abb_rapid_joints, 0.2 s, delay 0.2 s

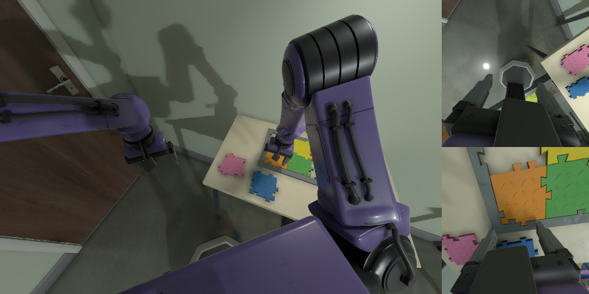R joints 138 -6 -26 121 56 -35 -11, 399 -376 56, 1 0 -100, -63 -78 0, 85. L joints 163 3 29 115 4 -62 51, 414 90 227, 0 0 -100, 0 -100 0, 94. Torso joints 710. Base. Camera 121 -24 638, 58 -19 -79, -31 -95 0
T_ROB_R: MoveAbsJ [138.1,-6.3,-26.0,120.8,56.0,-34.8,-11.1], vmax, fine, tool0;
T_ROB_R: g_MoveTo 84.7;
T_ROB_L: MoveAbsJ [163.3,2.8,28.5,114.6,3.6,-61.6,51.5], vmax, fine, tool0;
T_ROB_L: g_MoveTo 94.0;
Set_torso [710.0];
Set_base [0.0,0.0,0.0];

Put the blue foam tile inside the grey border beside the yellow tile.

T_ROB_R: MoveAbsJ [142.6,-10.3,-20.6,128.4,57.8,-31.3,-12.3], vmax, fine, tool0;
T_ROB_L: MoveAbsJ [163.3,2.8,28.6,114.5,3.6,-61.7,51.5], vmax, fine, tool0;
